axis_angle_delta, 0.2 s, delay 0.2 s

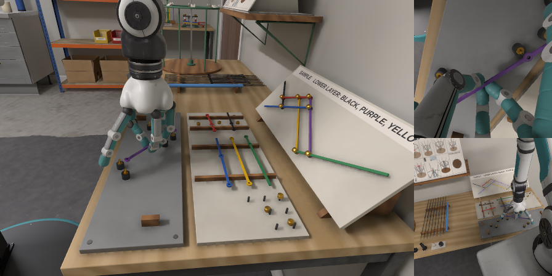R 457 -125 43, -3 0 -100, 75 -66 -2, 5, tips 0 -10 146, 101 -32 139, 7 9 146, -7 8 147, -100 -33 139. Camera 425 -589 320, 29 82 -49, 95 -31 4

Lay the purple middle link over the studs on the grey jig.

position: -0.6 0.2 -0.1; rotation: 0.12 0.22 -0.97 1.9; gripper: 0.0; thumb: 0.0 0.2 -0.1; index: 0.0 0.0 0.0; middle: -0.2 -0.2 -0.1; ring: 0.2 -0.2 -0.1; little: 0.0 0.0 0.0
